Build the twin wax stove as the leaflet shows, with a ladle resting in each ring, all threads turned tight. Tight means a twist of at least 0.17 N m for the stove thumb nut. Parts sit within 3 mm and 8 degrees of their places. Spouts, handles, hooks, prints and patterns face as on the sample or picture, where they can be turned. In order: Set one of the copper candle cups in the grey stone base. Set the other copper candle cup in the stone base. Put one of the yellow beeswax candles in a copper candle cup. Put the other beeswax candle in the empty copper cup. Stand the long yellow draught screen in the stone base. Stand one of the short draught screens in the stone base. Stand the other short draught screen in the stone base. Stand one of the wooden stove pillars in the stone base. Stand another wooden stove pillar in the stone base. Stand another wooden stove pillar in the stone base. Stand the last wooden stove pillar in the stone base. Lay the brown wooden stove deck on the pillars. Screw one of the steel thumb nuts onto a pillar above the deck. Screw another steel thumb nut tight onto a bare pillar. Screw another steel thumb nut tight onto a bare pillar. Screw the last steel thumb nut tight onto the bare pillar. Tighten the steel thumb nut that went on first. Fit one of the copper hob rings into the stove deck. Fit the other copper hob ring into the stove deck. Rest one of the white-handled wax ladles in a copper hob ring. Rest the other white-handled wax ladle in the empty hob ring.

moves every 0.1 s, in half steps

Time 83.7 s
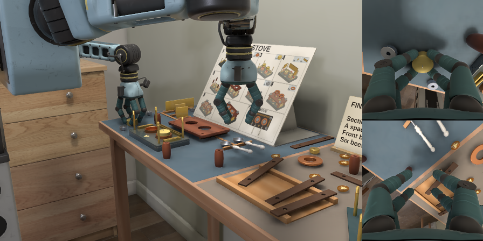C515 R533555466500600500598500480033t519475631i519525631m481524631r481476631e514486393 L456581560500600501577500436013t519514630i519485630m481485630r481516630e386516589

Lm500513495r500487495
hold
Lt499493498
hold
hold
L498480499
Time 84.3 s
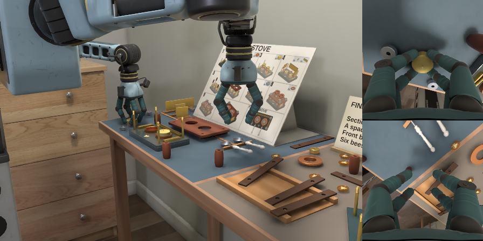C515 R533555466500600500598500480033t519475631i519525631m481524631r481476631e514486393 L456581560500600501577500436013t519514630i519485630m481485630r481515630e386516589

L499462498500504500500
L505436488500520500500
L512424476500540500500
L521432461500560500500
L527450452500574500500
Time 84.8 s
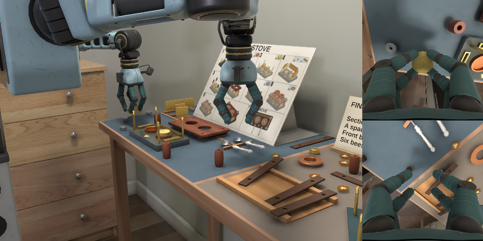C515 R533555466500600500598500480033t519475631i519525631m481524631r481476631e514486393 L458569556500600501560500420013t519514630i519485630m481485630r481515630e388513589

L529466447500582500500
L531474446500586500500
L529476447500588500500
L529476447500588500500e564498492
L529476445500588500500
